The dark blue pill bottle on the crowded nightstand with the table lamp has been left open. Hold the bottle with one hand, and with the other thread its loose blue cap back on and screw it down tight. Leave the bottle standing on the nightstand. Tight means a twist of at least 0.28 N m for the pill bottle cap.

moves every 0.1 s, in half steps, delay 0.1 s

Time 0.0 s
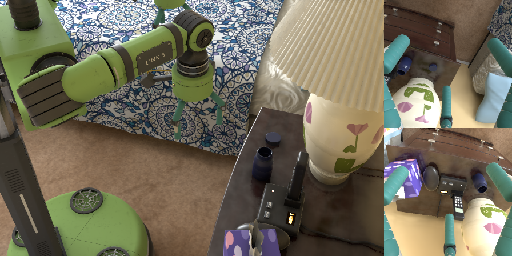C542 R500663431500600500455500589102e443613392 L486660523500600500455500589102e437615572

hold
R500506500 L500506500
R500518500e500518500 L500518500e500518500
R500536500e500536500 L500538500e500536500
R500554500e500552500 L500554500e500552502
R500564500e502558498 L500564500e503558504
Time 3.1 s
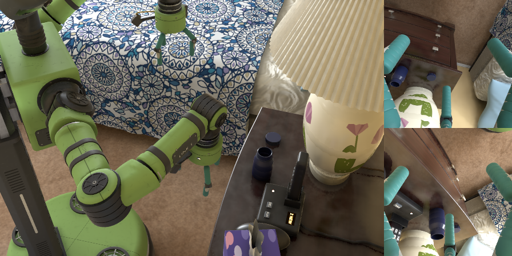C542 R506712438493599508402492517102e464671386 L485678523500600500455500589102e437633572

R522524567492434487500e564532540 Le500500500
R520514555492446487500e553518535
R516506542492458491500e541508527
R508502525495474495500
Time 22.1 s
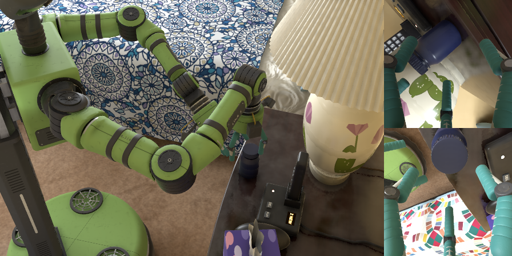C542 R532713459501600500597499477083e489678409 L528728478560558445457581540087e453673562

R434514451 L437478556
R461510472 L460486536
hold
R495504495
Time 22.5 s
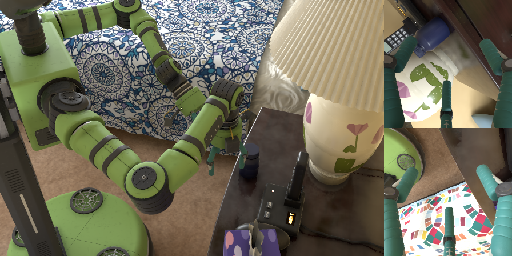C542 R520715450501600500597499477082e478677396 L517724488560558445458582539087e448672577

hold
hold
hold
hold
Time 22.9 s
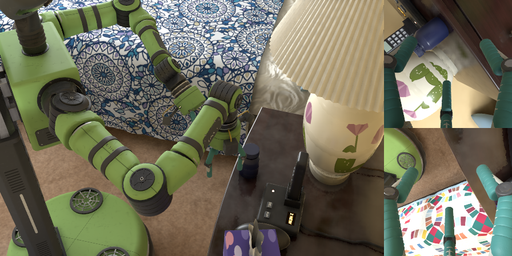C542 R519715449500600500597500477082e478677396 L516724489560558445457581540087e448672578

hold
hold
hold
hold
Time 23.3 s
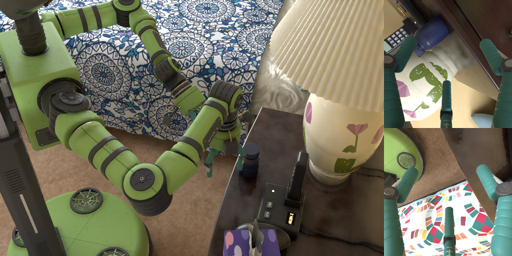C542 R519715449500600500597500477082e478677396 L516724489560558445457581540087e448672578

hold
hold
hold
hold
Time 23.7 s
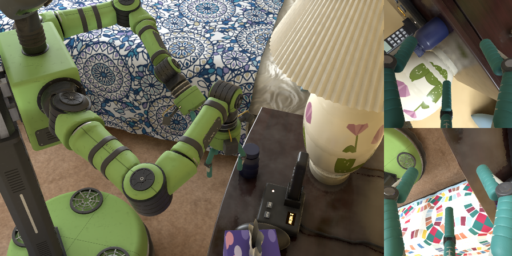C542 R519715449500600500597500477082e478677396 L516724489560558445457581540087e448672578

done
